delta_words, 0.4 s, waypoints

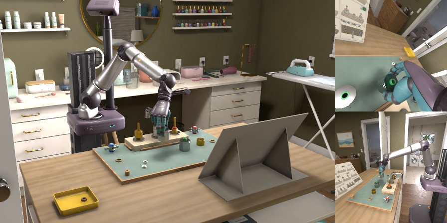R -16 547 1549, 0 100 0, -28 0 -96, 45, tips 15 16 124, 24 76 125, 6 76 125, -10 43 55, -22 41 51. Base. Camera 674, 0 28 96, 100 -1 0

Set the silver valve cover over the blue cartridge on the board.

R right 10 down 64 near 8 tipaway 0 close 15t500520497i499490498m500491497r500499500l500500500 B500500500
